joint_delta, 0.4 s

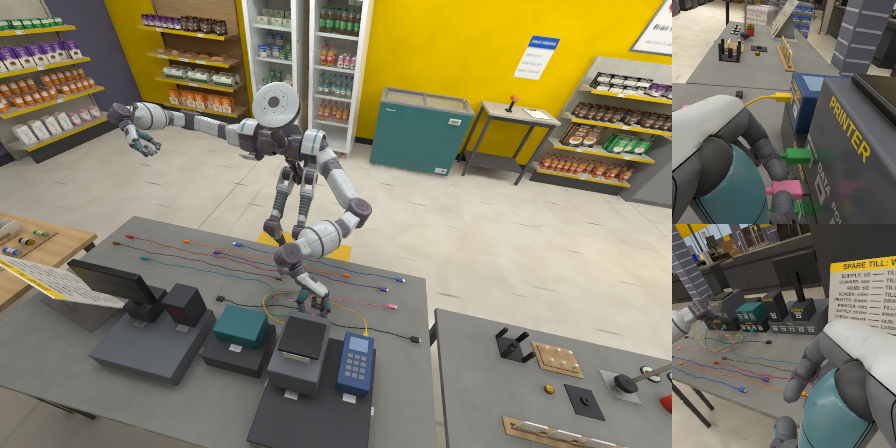R joints 132 109 -75 107 145 -80 5, 445 -520 344, -21 74 -65, 96 26 -1, 8, tips 24 38 133, 26 78 136, 9 55 93. L joints 109 42 -68 79 22 -97 138, 985 434 117, 63 12 -77, 15 -99 -3, 3, tips 24 -40 134, 27 -72 136, 9 -56 79. Torso joints 292. Base. Camera 1443 535 1013, -74 -10 -67, -20 98 9

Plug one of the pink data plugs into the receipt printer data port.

R500500500500500500500501t500500500i500500500m500500500 L504495497485494516485497t504474485i506524484m500500500 B500500500
